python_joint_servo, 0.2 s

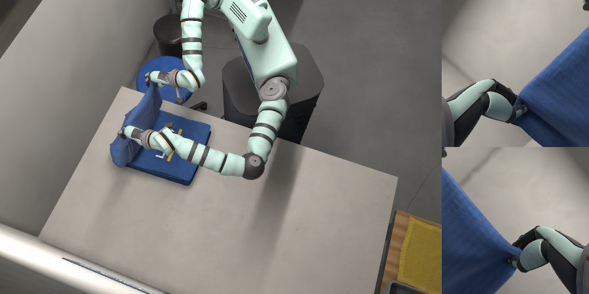R joints 154 16 -114 89 128 -115 163, 515 32 312, 41 -31 -86, 69 -52 51, 2, tips 10 34 103, 18 47 105, 3 49 106. L joints 86 77 -55 93 107 -40 11, 649 211 311, 41 -31 -86, -69 52 -51, 0, tips 21 -34 103, 18 -48 106, 4 -44 103. Torso joints 187. Base. Camera 497 858 1546, -11 -37 -92, -95 32 -2
right.servo_j([2.684, 0.276, -1.984, 1.555, 2.235, -2.007, 2.853])
right.gripper.move(0.002)
right.move_thumb(0.010, 0.034, 0.103)
right.move_index(0.018, 0.047, 0.105)
right.move_middle(0.003, 0.049, 0.106)
left.servo_j([1.503, 1.344, -0.966, 1.629, 1.870, -0.700, 0.194])
left.gripper.move(0.000)
left.move_thumb(0.021, -0.034, 0.103)
left.move_index(0.018, -0.048, 0.106)
left.move_middle(0.004, -0.044, 0.103)
torso.move(0.187)
base.move(0.000, 0.000, 0.000)

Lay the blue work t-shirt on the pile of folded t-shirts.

right.servo_j([2.683, 0.248, -1.972, 1.554, 2.283, -1.990, 2.875])
right.gripper.move(0.000)
right.move_thumb(0.017, 0.063, 0.087)
right.move_index(0.016, 0.027, 0.094)
right.move_middle(0.004, 0.037, 0.100)
left.servo_j([1.476, 1.387, -0.970, 1.672, 1.894, -0.724, 0.193])
left.move_thumb(0.018, -0.062, 0.087)
left.move_index(0.016, -0.025, 0.094)
left.move_middle(0.004, -0.038, 0.099)
